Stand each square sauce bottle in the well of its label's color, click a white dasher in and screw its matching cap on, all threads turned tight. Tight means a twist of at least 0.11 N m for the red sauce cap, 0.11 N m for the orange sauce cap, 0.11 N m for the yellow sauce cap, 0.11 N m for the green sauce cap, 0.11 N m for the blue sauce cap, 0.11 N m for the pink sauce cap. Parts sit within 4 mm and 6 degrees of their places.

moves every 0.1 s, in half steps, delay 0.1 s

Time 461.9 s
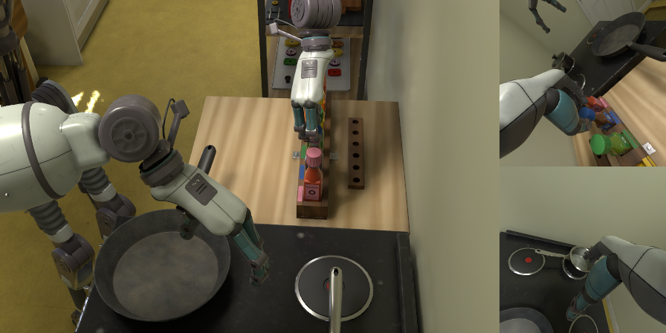C545 R480688394500600500584499445119t521486652i530630654m506630655e344646392 L524720501517598496518501598037t521471653i534414655m509413654e491624627

L501500498501466502500
L502498499499466502500
L501500498499466502500e484430452
L498500499501466502500e488454468
L500500500501464502500e497486489
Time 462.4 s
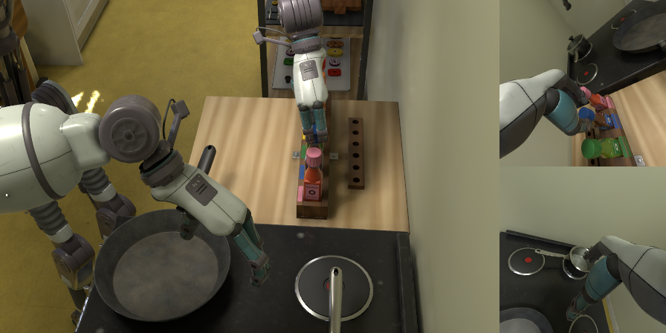C545 R480688394500600500584499445119t521486652i530630654m506630655e344646391 L523720501515599501487501599037t521471653i534414655m509413654e488605618

L502500499499462502500e504514507
L502502499499462504500e511538522
L504498499499462504500e513552528
L502500501499462502500e514556524
L501502498498446501500e518572517
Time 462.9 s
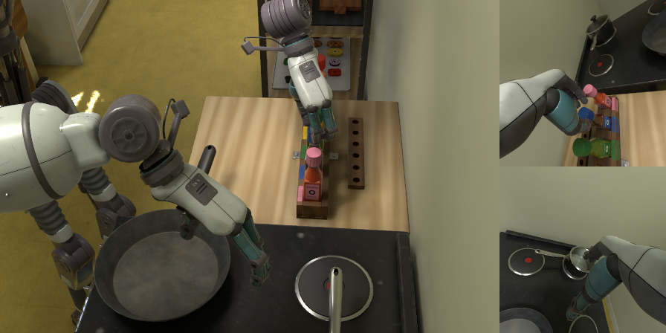C545 R480688394500600500584499445119t521486652i530630654m506630655e344646392 L524720501511599506454500589037t521471653i534414655m509413654e489610620

L501500496495424503500e522594510
L502500499495406505500e521578483
L504502501493396504500
L502500499493394502500e513508421
L501502498494392500500
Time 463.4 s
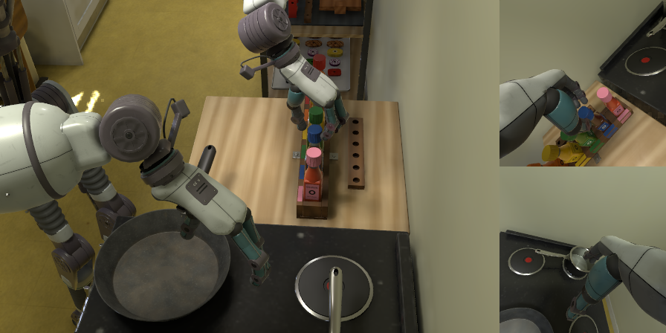C545 R480687394500600499584499445119t521486652i530630654m506630655e344646391 L524720501502600504405500531037t521471653i534414655m509413654e494627618

L499500498496398499500e508504407
L498504499496414499500
L498502499499438498500e501504440
L498504501502470501500
L498500499502492501500
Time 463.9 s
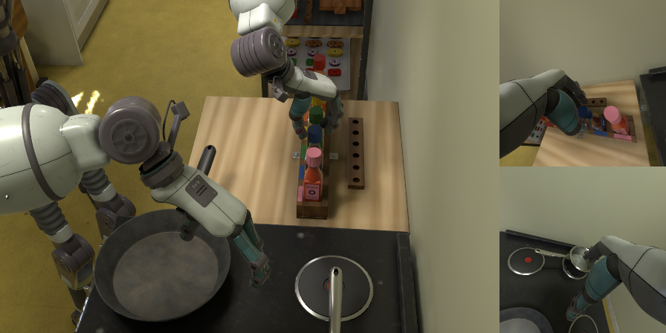C545 R480688394500600500584500445119t521486652i530630654m506630655e344646392 L525720500501600499409501458037t521471653i534414655m509413654e496630599

hold
hold
L500500500
L500500500
L499498502
hold
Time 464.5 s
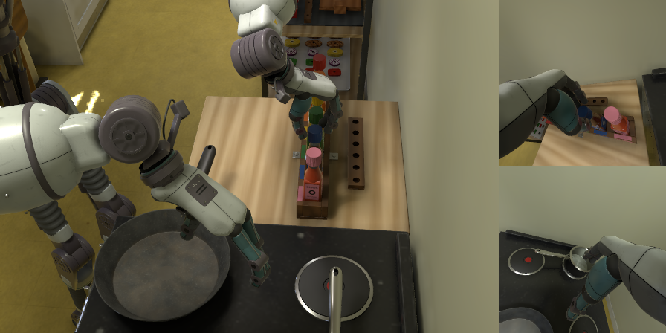C545 R480688394500600500584499445119t521486652i530630654m506630655e344646392 L524720500501600500410501457037t521471653i534414655m509413654e496629597

hold
hold
hold
L501508498t500496500i500503500m500503500
L500514500t500495500i500505500m500505500
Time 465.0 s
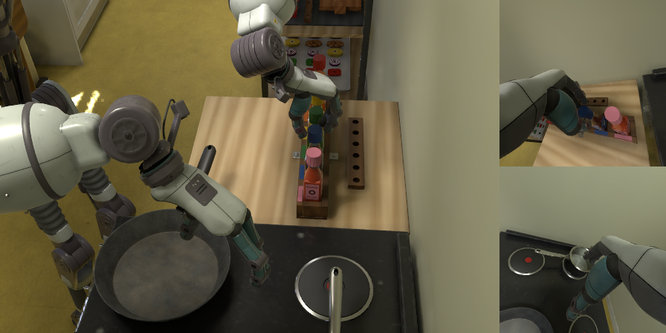C545 R480688394500600500584499445119t521486652i530630654m506630655e344646392 L524720501501600500410501457037t521471653i534414655m509413654e496629598

L500514500t500495500i500505500m500505500
L500508500t500495500i500505500m500501500
L500504500t500496500i500505500m500499500
Lt500500499i500501500m500501500
Lt500495498i499503499m500505499
L500502500500504500500t501490497i499505498m500506498
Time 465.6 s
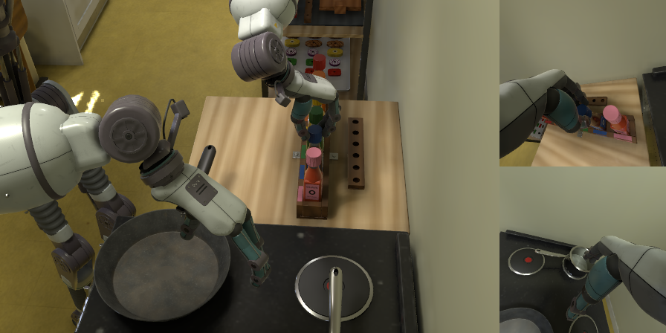C545 R480688394500600500584499445119t521486652i530630654m506630655e344646392 L524722501501600500410501457026t522465653i534420655m509416655e496631597

L500502500500530500500m500504499
L500502500500560500500t501490498m500504499e499490560
L499502504499588502500t501489498i499505499e495488590
L499502504498604501500t501488497m500506498
L501504504498606501500t501486496i499507498e486504608
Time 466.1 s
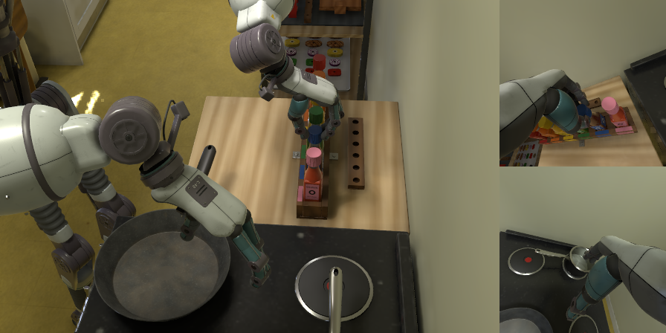C545 R480688394500600500584500445119t521486652i530630654m506630655e344647391 L524723500500600501400500494023t522463653i534420654m509418654e496629607

L501504504496602501500m499507497
L502504501496588501500e484488566
L502504501498572501500
L502504501498562501500e492484523
L502504501498558501500
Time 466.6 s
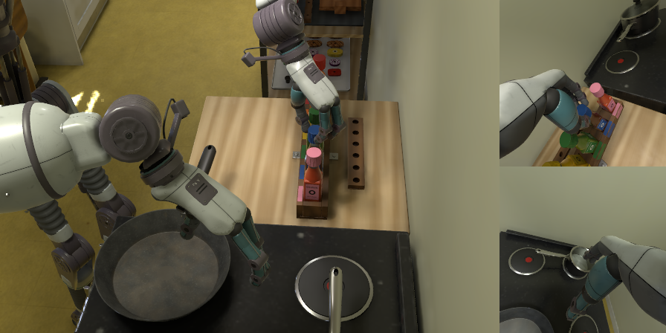C545 R480688394500600500584499445119t521486652i530630654m506630655e344646392 L524723501501600501429500571023t522463653i534421654m508419654e492627626

L502504501498554501500
L504504499498552501500
L502504499498550501500e504536509
L502504499499548502500e507564514
L502504499499548502500e507580512
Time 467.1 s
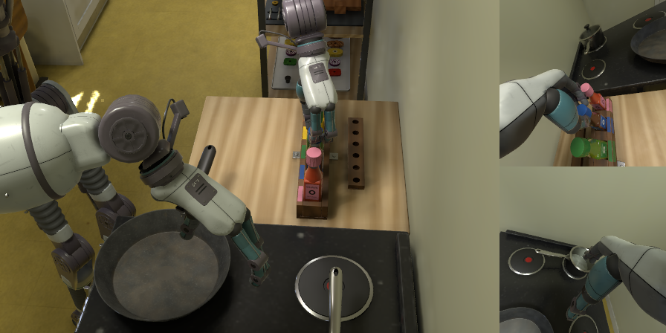C545 R480688394500600500584499445119t521486652i530630654m506630655e344646392 L524723501500600500471500596023t522463652i534421654m508419653e492629629

L502504499499556502500e507590504
L502504501498564501500
L502504501498568501500
L502504499499574502500
L501504496499584502500e516536426
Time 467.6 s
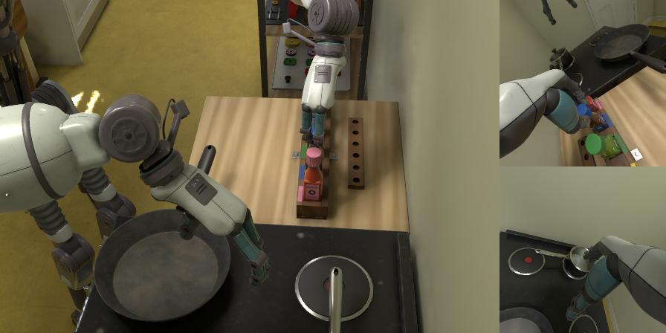C545 R480688394500600499584499445119t521486652i530630654m506630655e344647391 L525723501500600499523501597023t522463652i534421654m508419654e494647628

L501504496500594500500
L501504496500604500500e514518384
L499506496502612501500
L500504494502616501500e504504360
L499506496504616501500
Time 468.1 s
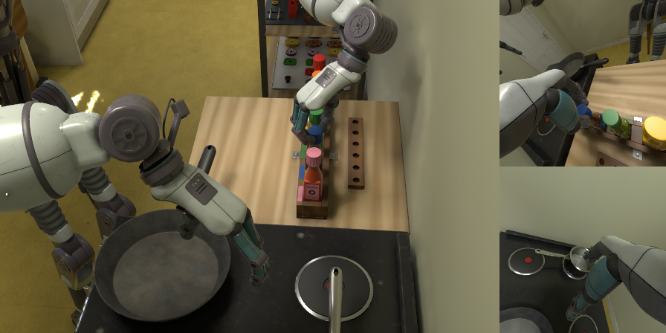C545 R480687394501600499584499445119t521486652i530630654m506630655e344646392 L525723501500600498589500545023t522463652i534421654m508419654e497654604

L499504496504616499500e493490380
L497504495504612499500
L497504497504598499500e489478425
L497504497504578499500e491462448
L498504499502544499500
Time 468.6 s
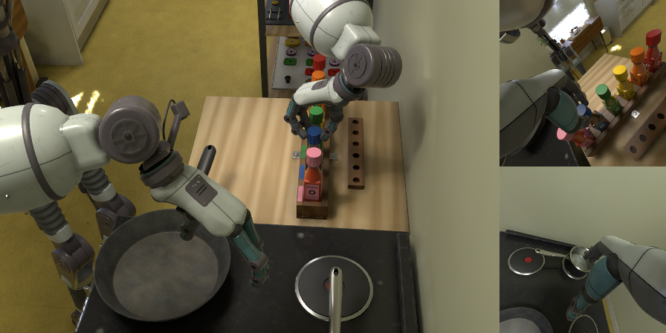C545 R480688394500600500584500445119t521486652i530630654m506630655e344646391 L525723501499600499586500449023t522463652i534421654m508419653e496652578

hold
hold
Lt500487497m501505499
L501502498t500494498i499503499m500503499
L499500498t500501500i499500500m499500500
